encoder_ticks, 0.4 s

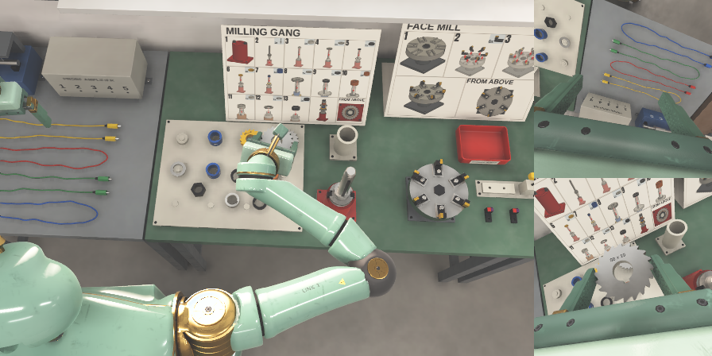R joints 70 79 -64 133 71 -96 -75, 479 -383 254, 68 -24 -69, -34 -94 -1, 78. L joints 135 28 -109 85 163 -116 91, 482 156 415, 0 0 -100, 0 100 0, 110. Torso joints 358. Base. Camera 11 -350 1301, 34 0 -94, -5 -100 -1
2841,2949,1319,3561,2855,961,1190,78,3589,2372,805,3014,3897,727,3080,110,358,0,0,2048

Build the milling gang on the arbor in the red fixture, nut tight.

2872,3186,1342,3562,2932,1194,934,68,3589,2372,805,3014,3897,726,3080,110,357,0,0,2048
